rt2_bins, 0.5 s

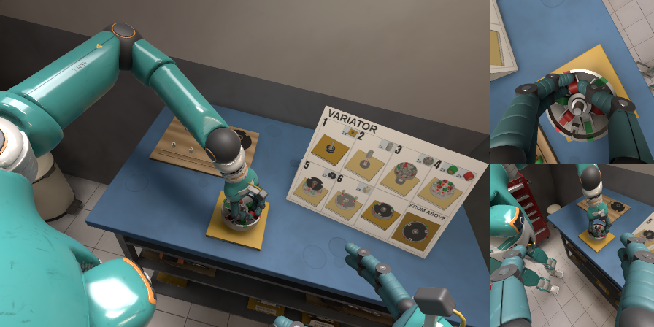R 403 -97 330, -25 83 -50, 97 25 -5, 126, tips 0 -75 146, 12 74 147, -12 74 147. L 468 163 74, 33 -25 -91, -90 -36 -23, 8, tips 0 15 145, 12 -6 144, -12 -14 147. Base. Camera 217 -133 687, 37 55 -75, 90 -41 14

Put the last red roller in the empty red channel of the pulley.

0 128 128 128 128 128 128 0 128 128 128 128 128 128 128 128 128 128 129 154 128 128 128 230 128 127 128 128 124 129 128 127 128 128 128 128
